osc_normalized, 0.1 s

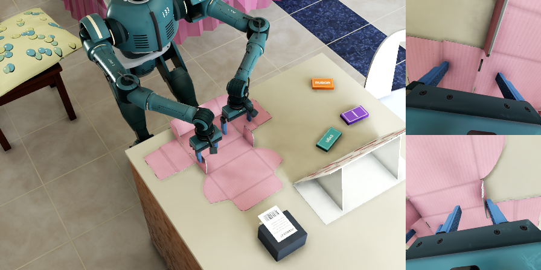R 614 -65 58, -1 3 -100, 3 -100 -3, 58. L 525 126 15, 1 0 -100, 3 -100 0, 109. Base. Camera 1572 -580 1536, -55 29 -78, 52 86 -5

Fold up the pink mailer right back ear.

[-0.002, 0.058, -0.034, 0.000, 0.000, 0.000, -0.05, 0.000, 0.000, 0.000, 0.000, 0.000, 0.000, -1.00, 0.000, 0.000, 0.000]
